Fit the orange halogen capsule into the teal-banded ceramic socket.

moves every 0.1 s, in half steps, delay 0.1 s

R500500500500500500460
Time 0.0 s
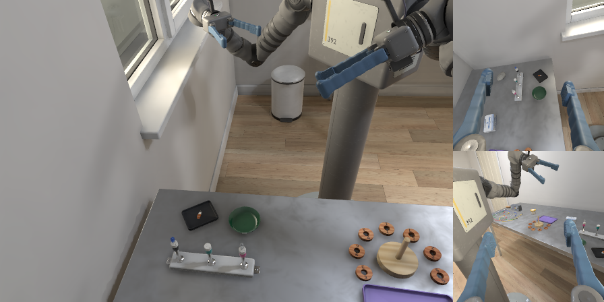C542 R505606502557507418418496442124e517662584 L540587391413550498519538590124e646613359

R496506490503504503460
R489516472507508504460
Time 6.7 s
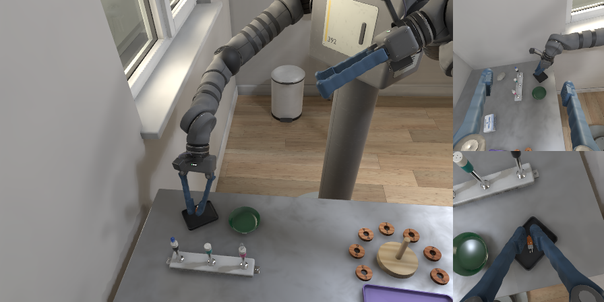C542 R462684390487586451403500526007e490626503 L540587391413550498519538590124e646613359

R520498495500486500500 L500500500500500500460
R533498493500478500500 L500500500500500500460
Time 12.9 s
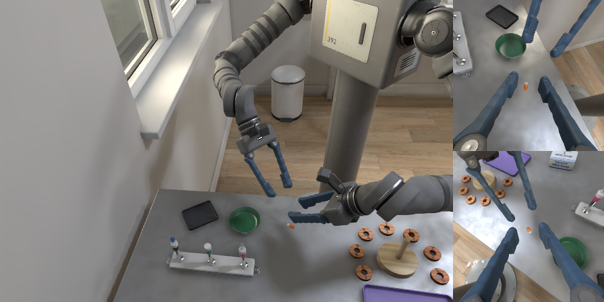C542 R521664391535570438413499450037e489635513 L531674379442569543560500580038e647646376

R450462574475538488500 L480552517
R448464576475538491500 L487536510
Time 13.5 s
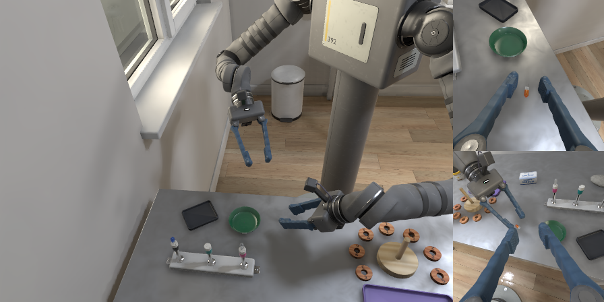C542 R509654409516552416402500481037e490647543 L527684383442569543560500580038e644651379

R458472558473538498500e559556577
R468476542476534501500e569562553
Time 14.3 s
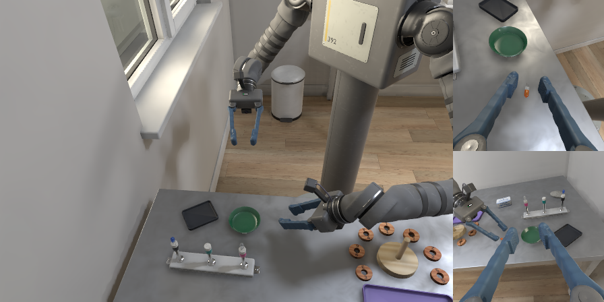C542 R500648422490534407401500511037e511666556 L527684383442569543560500580038e644651379

hold
hold
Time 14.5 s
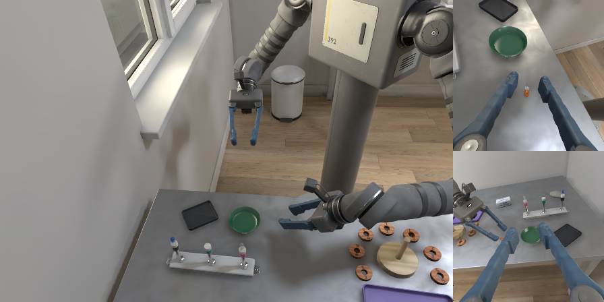C542 R500648422490534407401500511037e511667556 L527684383442569543560500580038e644651379

L501510501501498499475
L503518500
L504526501501496499500
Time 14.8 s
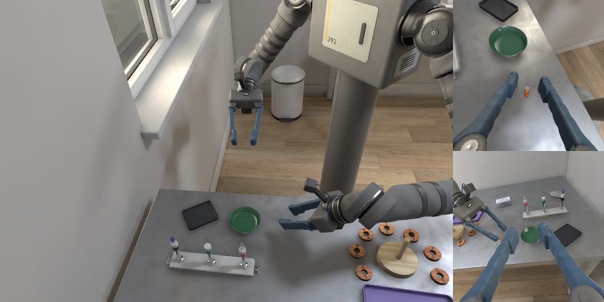C542 R500648422490534407401500511037e511667555 L527685383442569543559500580038e644651379

L503528500
L501530501
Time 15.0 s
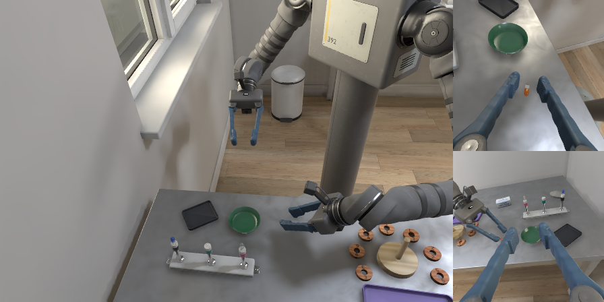C542 R500648422490534407401500511037e511667555 L527687383442569543559499581022e644652380

L500528500
L499526501
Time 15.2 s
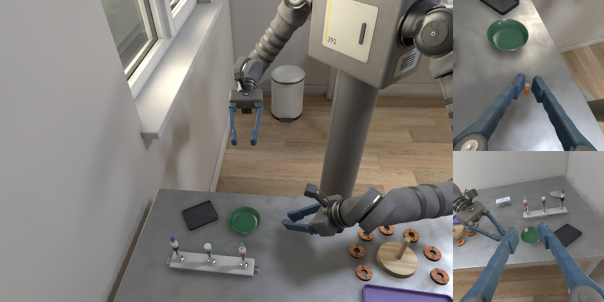C542 R500648422490534407401500511037e511667555 L527690383442569542558499581013e644653381

L500522500
L500518500
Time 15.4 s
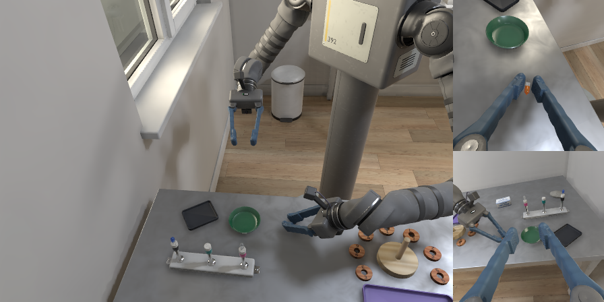C542 R500648422490534407401500511037e511667555 L527692383442569542558499581013e644653381

L500514500
hold
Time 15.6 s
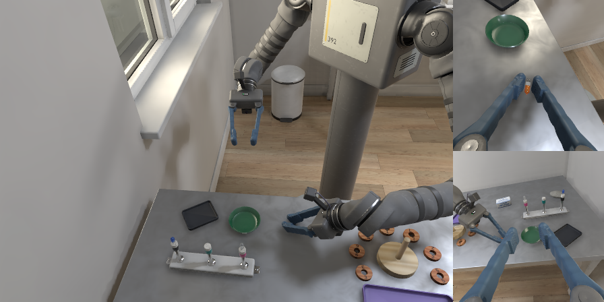C542 R500648422490534407401500511037e511667555 L527692383441569542558500581013e644654382

L500514500499498499494
L500514500499498499494
L500514500499500499494
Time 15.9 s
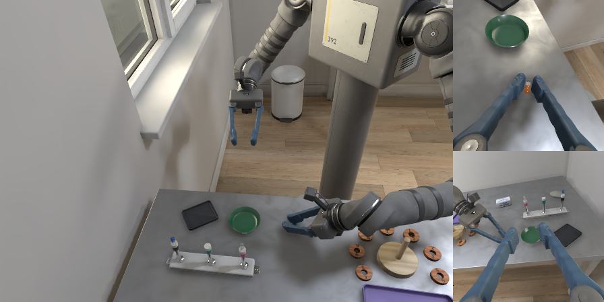C542 R500648422490534407401500511037e511667555 L527692383441569542558500581013e644654382

hold
hold
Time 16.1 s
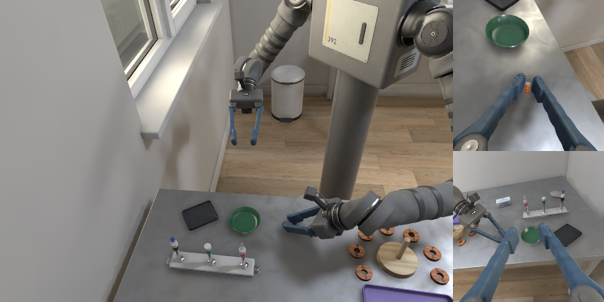C542 R500648422490534407401500511037e511667555 L527692383441569542558500581013e645654382

L500514500499500499491
hold
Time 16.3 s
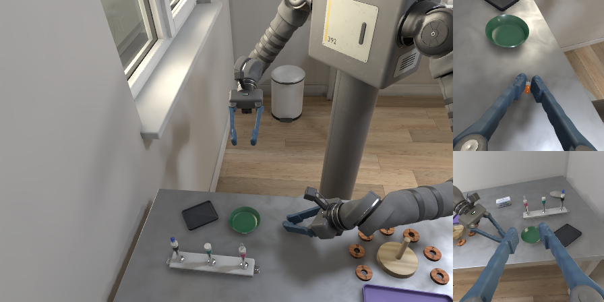C542 R500648422490534407401500511037e511667555 L527692383441569542558500581008e644654382

hold
L500508500
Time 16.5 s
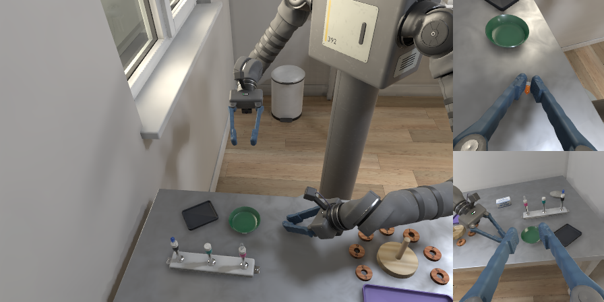C542 R500648422490534407401500511037e511667555 L527692383441569542558500581008e644654381

L500500500
L500490500
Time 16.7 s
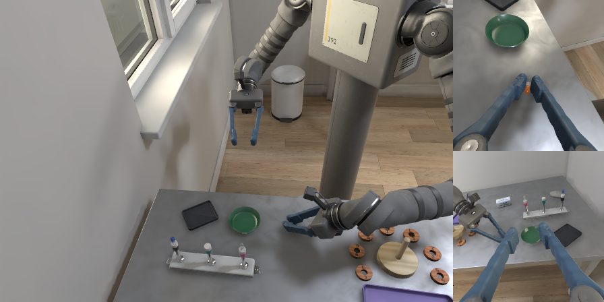C542 R500648422490534407401500511037e511667555 L527692383441570542558500581008e644654381

L500474500e500496497
L500462500
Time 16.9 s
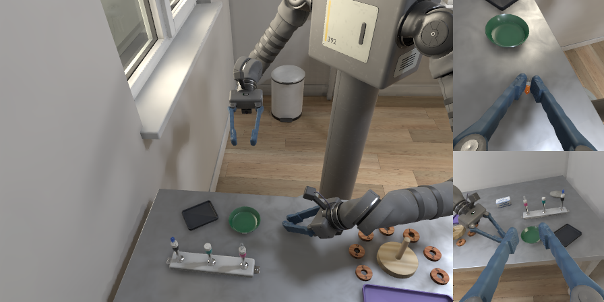C542 R500648422490534407401500511037e511667555 L527692383442570542558500581008e644653381

L500458500
L500466500
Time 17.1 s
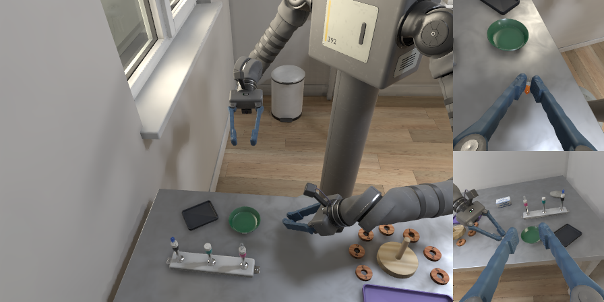C542 R500648422490534407401500511037e511667555 L527688383442570541558500581008e644653381

hold
hold
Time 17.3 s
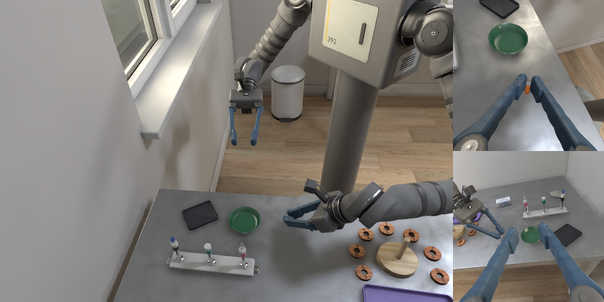C542 R500648422490534407401500511037e511667555 L527686383442570541558500581008e644652380

hold
hold
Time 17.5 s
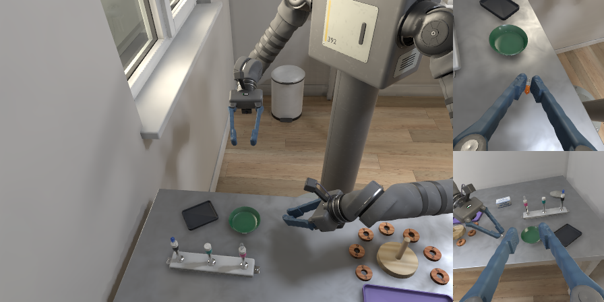C542 R500648422490534407401500511037e511667555 L527685383442570542558500581008e644652380

L500492500507492496500
L500484500516484490500
L500474500523474483500
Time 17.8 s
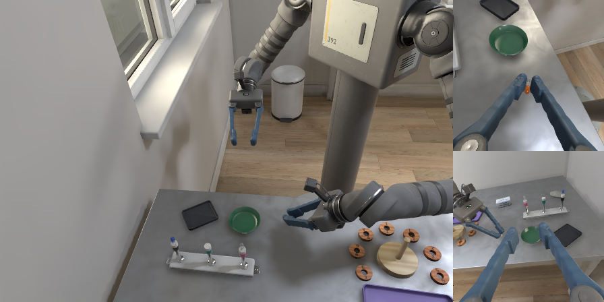C542 R500648422490534407401500511037e511667555 L527685383442570542558500582008e644652380

L500466500526468480500
L500458500529466478500
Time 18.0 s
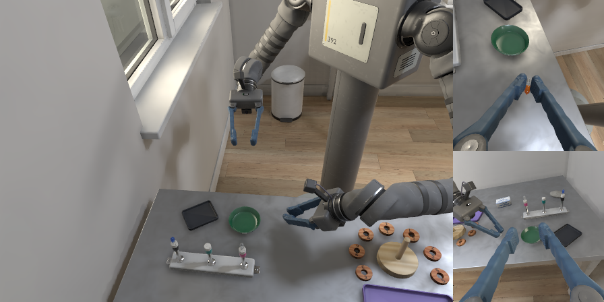C542 R500648422490534407401500511037e511667555 L527683383442570542552492585008e644652379

L500454500530466479500
L500450500530466479500
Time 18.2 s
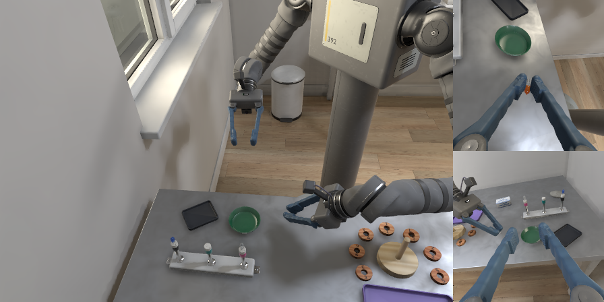C542 R500648422490534407401500511037e511667555 L527680383442570542543483589008e644651379

L500450500530464479500e486498497
L500448500530464476500e484498496
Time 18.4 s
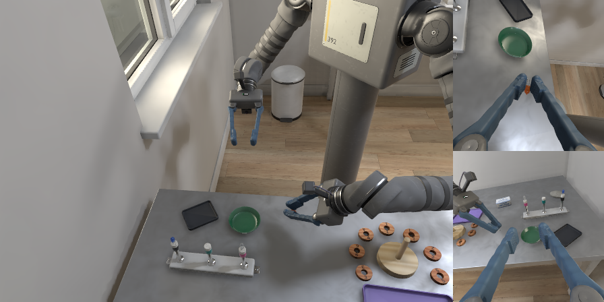C542 R500648422490534407401500511037e511667555 L527676383442570542533473590008e643651378

L499448501530464476500
L496448499530466476500
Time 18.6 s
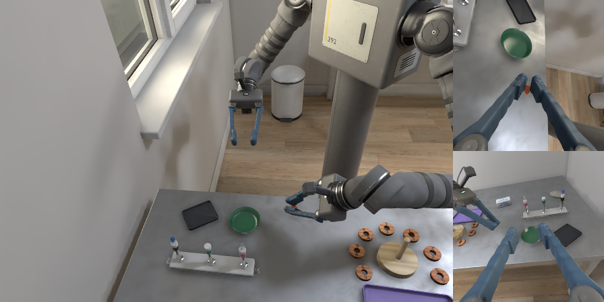C542 R500648422490534407401500511037e511667555 L527672383442570542522464591008e642651378

L493452496531466478500
L487452493530466479500
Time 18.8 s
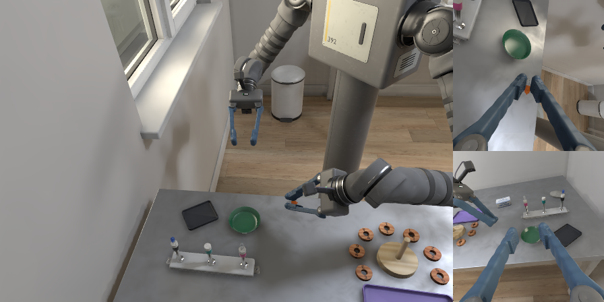C542 R500648422490534407401500511037e511667555 L527667383442570542510455589008e640650377

L482454490530464479500
L476458487529464478500
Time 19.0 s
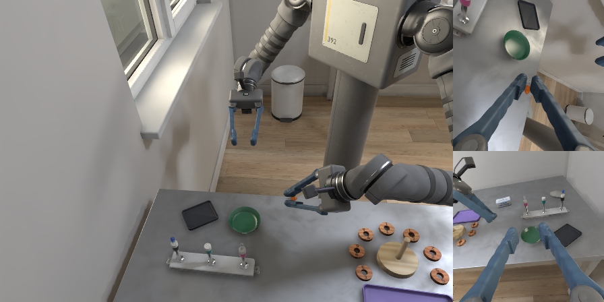C542 R500648422490534407401500511037e511667555 L526664382443570543498447585008e638649376

L470464484529464478500
L465470481529464478500
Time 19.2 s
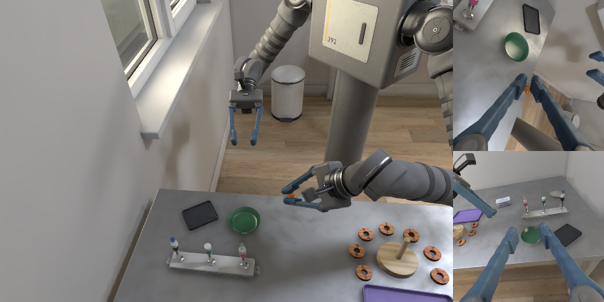C542 R500648422490534407401500511037e511667555 L525660381443570542486441579008e635649376

L461478480529464478500e443498497
L458486477529464478500
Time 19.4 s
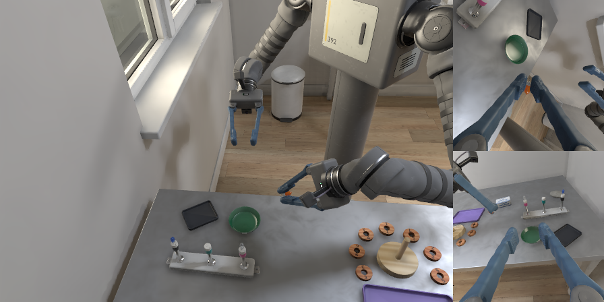C542 R500648422490534407401500511037e511667555 L522657380443570542475436572008e631648375

L456490476529464478500
L456494476529464478500
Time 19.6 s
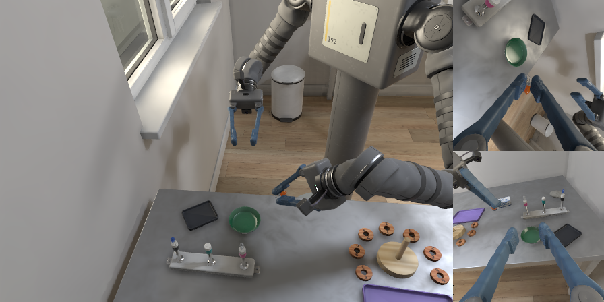C542 R500648422489534407401500511037e511667555 L519656378443570543464432564008e626648374

L456496476529464478500
L455498477529464478500
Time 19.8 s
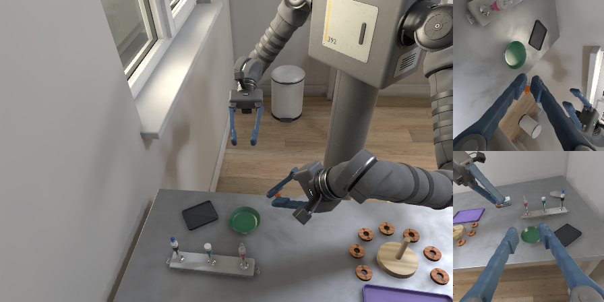C542 R500648422489534407401500511037e511667555 L515655376443570543453430554008e622647374

L455500477529464478500
L455500477529464478500
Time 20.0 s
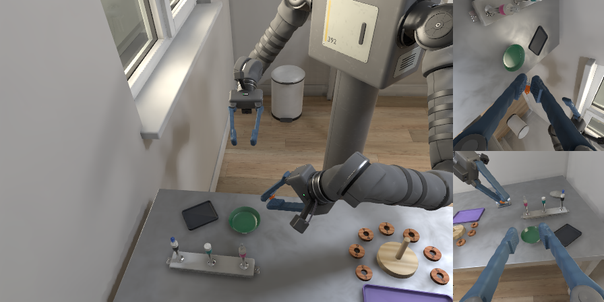C542 R500648422489534407401500511037e511667555 L512655374443570543444429543008e618647374

L455500474529464478500
L455500474529464478500
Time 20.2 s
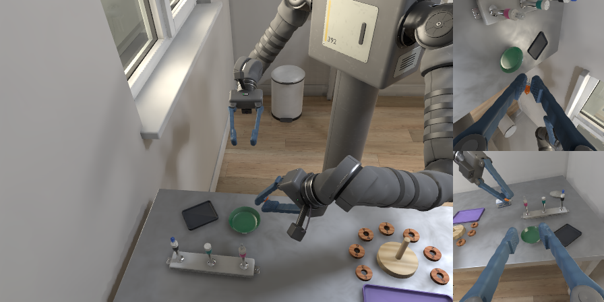C542 R500648422489534407401500511037e511667555 L508655372444570543436430531008e613646375

L455500474529464478500
L456502476529464478500e445488509
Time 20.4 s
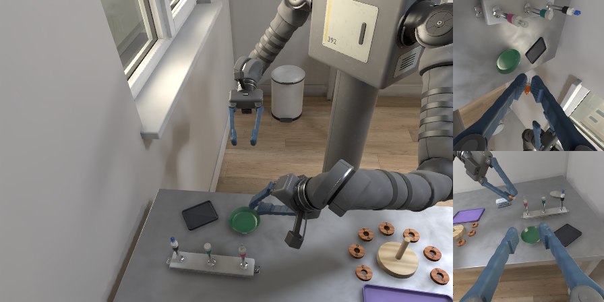C542 R500648422489534407401500511037e511667555 L504655370444570544429432518008e609645375

L455500477529464478500e449482505
L455500477529462478500e455476500
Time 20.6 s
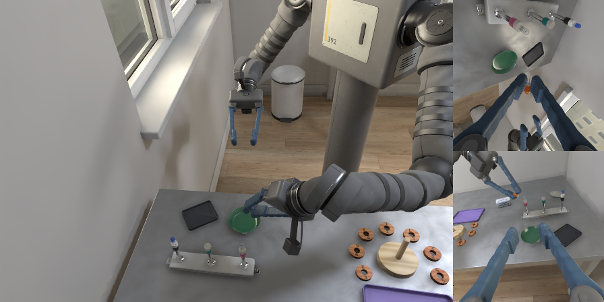C542 R500648422489534407401500511037e511667555 L501655368444570544424436505008e605643375

L456500476527462476500
L455500474527464476500
